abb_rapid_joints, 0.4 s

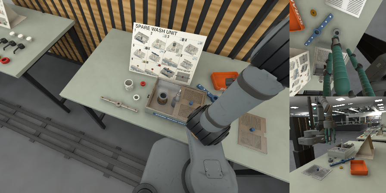R joints -20 52 0 130 -16 58 -17, 411 -74 1009, 1 -1 -100, -50 -86 1, 68. Torso joints 763. Base. Camera 2 192 1579, 46 17 -87, 35 -94 0
MoveAbsJ [-20.1,51.8,0.3,129.6,-16.0,57.9,-16.7], vmax, fine, tool0;
g_MoveTo 68.4;
Set_torso [762.6];
Set_base [0.0,0.0,0.0];

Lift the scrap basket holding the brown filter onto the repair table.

MoveAbsJ [-32.3,47.2,-4.8,127.9,-18.3,66.6,-2.8], vmax, fine, tool0;
Set_base [0.0,0.2,0.0];
